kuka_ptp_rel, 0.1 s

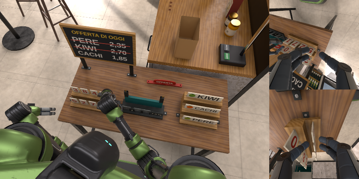R joints -49 13 101 -19 -70 -124, 459 209 962, 5 41 -91, -100 0 -5, 26, tips 0 -22 145, 12 21 146, -12 21 146. L joints 57 -3 132 6 -103 -132, 338 464 1007, 41 -36 -84, 0 92 -40, 25, tips 0 22 145, 12 -21 146, -12 -21 146. Torso joints 671. Base. Camera 59 -91 1991, 45 10 -89, 19 -98 -2

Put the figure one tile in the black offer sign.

R: PTP_REL {A1 0.01, A2 -0.40, A3 -1.21, A4 -0.23, A5 1.53, A6 0.57}
R: GRIP(16.8)
L: GRIP(25.7)
